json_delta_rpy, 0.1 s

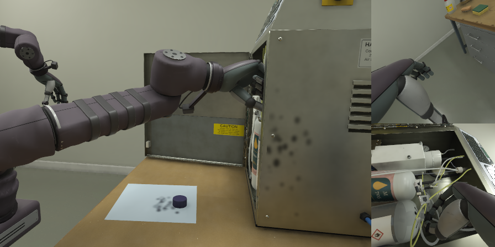R 83 -893 245, -13 -84 -53, 76 -43 49, 3, tips 14 26 139, 15 54 140, 7 35 69, -9 34 61, -23 34 54. L 482 -79 180, 0 0 -100, -100 0 0, 114, tips 15 24 137, 21 -109 141, 4 -109 141, -13 -110 136, -28 -111 118. Camera -512 -779 309, 97 15 -17, 16 -99 2

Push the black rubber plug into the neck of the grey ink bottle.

{"right": {"position": {"x": 0.6, "y": 0.4, "z": 0.6}, "rotation": {"roll": 0.6, "pitch": 1.3, "yaw": 0.0}, "grip": 0.00, "thumb": {"thumb_x": -0.2, "thumb_y": -1.8, "thumb_z": 0.9}, "index": {"index_x": -0.3, "index_y": 1.7, "index_z": 1.7}}}
